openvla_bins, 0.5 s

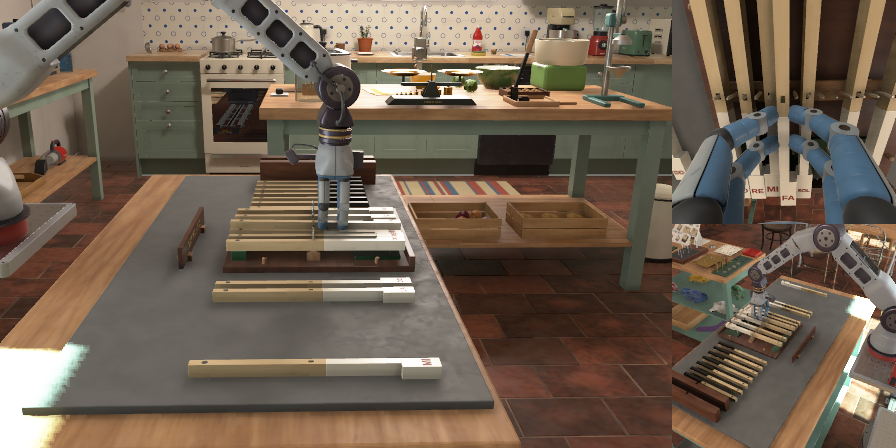R -7 -6 1289, -3 95 30, -5 -30 95, 7, tips 19 -12 146, 18 11 146, -18 11 146, -18 -12 146. Base. Camera 1286, 1 -95 -31

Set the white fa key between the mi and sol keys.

128 128 128 128 128 128 24 128 119 131 128 139 132 128 139 132 128 117 132 128 128 128
